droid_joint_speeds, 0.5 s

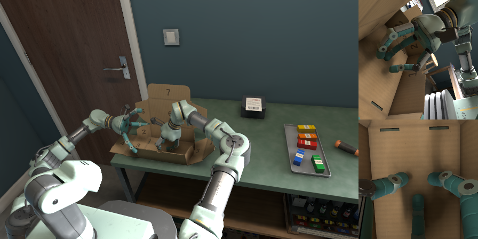R joints 99 17 -94 77 -91 80 -115, 568 31 846, 2 44 -90, 86 -47 -22, 31, tips 0 -24 146, 20 12 147, -21 12 147. L joints 69 44 -58 79 -53 74 -94, 565 112 935, 1 -99 -11, 0 -11 99, 142, tips 0 102 132, 89 -50 135, -91 -51 133. Torso joints 174. Base. Camera -129 -316 1580, 74 27 -61, 28 -96 -9

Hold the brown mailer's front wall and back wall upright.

[0.00, 0.00, 0.00, 0.00, 0.00, 0.00, 0.00, 0.67, 0.000, 0.000, 0.000, 0.000, 0.000, 0.000, 0.000, 0.000, 0.000, 0.00, -0.02, 0.00, 0.01, 0.00, -0.03, 0.02, 0.00, 0.000, 0.008, -0.006, 0.013, -0.007, -0.011, -0.011, -0.007, -0.011, 0.000, 0.000, 0.000, 0.000]
